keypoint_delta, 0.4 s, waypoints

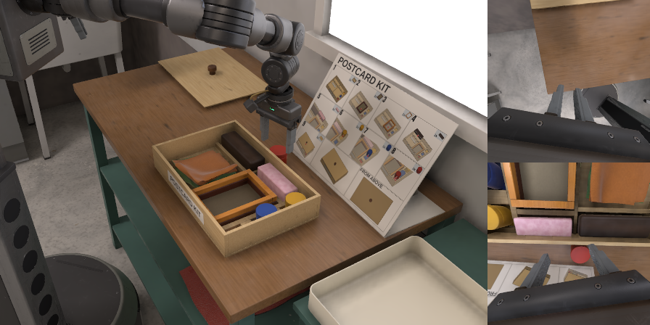R 84 738 1107, 0 100 0, -71 0 70, 74. L -522 637 1587, 26 97 4, 16 0 -99, 20. Base. Camera 842, 0 59 81, 100 0 0

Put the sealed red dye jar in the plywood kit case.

R506511540482501487518501516 L500500500 B500500500
